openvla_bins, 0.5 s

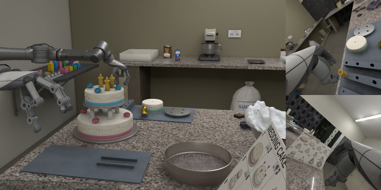R -208 48 690, 51 86 -5, 72 -46 -52, 89, tips 10 -2 134, 26 103 135, 7 104 135, -11 44 71. L -130 -70 1792, 0 97 26, -90 12 -43, 40, tips 14 -23 134, 25 -79 135, 7 -79 135, -11 -43 71. Base. Camera 547, -1 -96 -26

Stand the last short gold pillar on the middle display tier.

128 128 128 128 128 128 218 128 128 128 128 128 128 128 128 128 128 128 128 128 130 130 128 128 128 99 128 128 128 128 128 128 128 128 128 128 128 128 128 128 128
